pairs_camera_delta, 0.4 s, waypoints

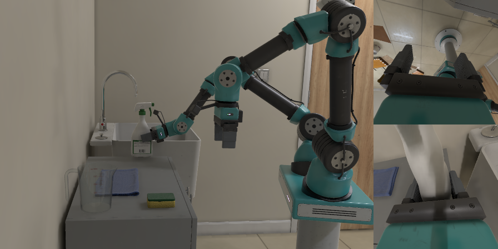R -215 61 2024, -96 28 -11, -16 -17 97, 56. L 114 48 1230, -4 98 17, -15 -18 97, 92. Camera 529, 4 -98 -17

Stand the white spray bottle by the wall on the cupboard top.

R: position x=-1 y=-8 z=-1 rotation rx=+0.1 ry=+0.0 rz=+0.4 grip=-6 | L: position x=+0 y=+0 z=+0
